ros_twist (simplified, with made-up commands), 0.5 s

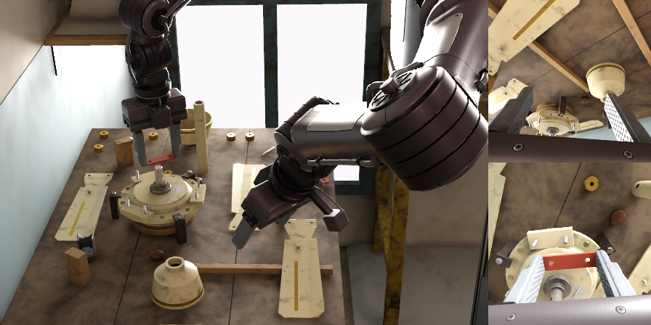R 549 -153 104, -1 0 -100, -87 -49 1, 57. L 341 150 147, 35 -35 -87, 70 71 0, 80. Base. Camera 286 1169 861, 7 -86 -50, -100 -6 -3

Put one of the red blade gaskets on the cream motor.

right_twist: {linear: {x: 0.047, y: 0.002, z: -0.018}, angular: {x: 0.00, y: 0.00, z: 0.03}}
right_gripper: {position: 0.046}
left_twist: {linear: {x: 0.000, y: 0.001, z: 0.000}, angular: {x: 0.00, y: 0.00, z: 0.00}}
left_gripper: {position: 0.080}
cmd_vel: {linear: {x: 0.000, y: 0.000}, angular: {z: 0.000}}
